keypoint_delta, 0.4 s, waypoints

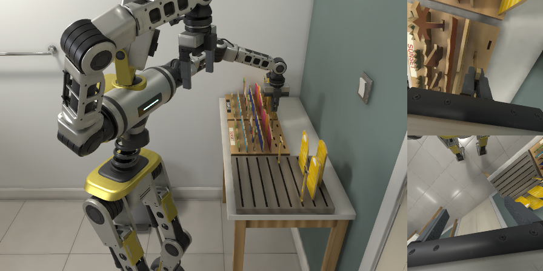R -16 369 874, 0 100 0, 48 0 88, 110. L 317 786 1462, 0 100 0, 100 0 0, 6. Base. Camera 927, -1 54 84, 100 1 0

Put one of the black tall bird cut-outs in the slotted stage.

L501502499514500500484500501 B500500500
